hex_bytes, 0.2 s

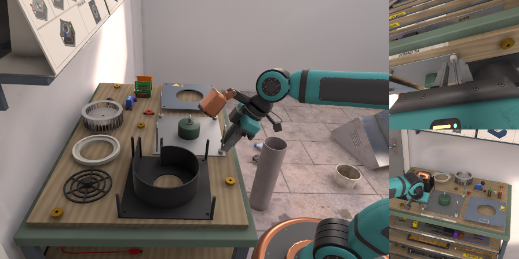R 128 505 679, -46 89 -2, 4 0 -100, 26. Camera 560, 4 56 83, 100 -7 0

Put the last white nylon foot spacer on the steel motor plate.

8077B06E17FE8147F0AFB
